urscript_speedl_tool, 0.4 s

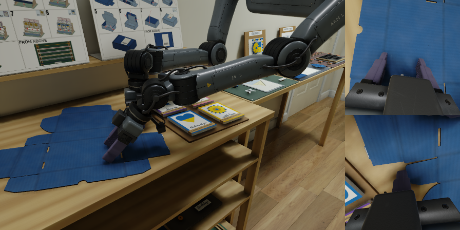R -94 401 742, 3 99 -10, -97 1 -26, 0. L -166 402 589, -61 78 -12, -19 0 98, 64. Base. Camera 423, 1 44 90, 100 -3 0

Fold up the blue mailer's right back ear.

speedl(in_tool([0.007, 0.036, -0.066, 0.00, 0.00, 0.00]), a=5) # right
rq_move(254) # right
speedl(in_tool([0.000, 0.000, 0.000, 0.00, 0.00, 0.00]), a=5) # left
rq_move(81) # left
set_base([0.000, 0.000, 0.000])
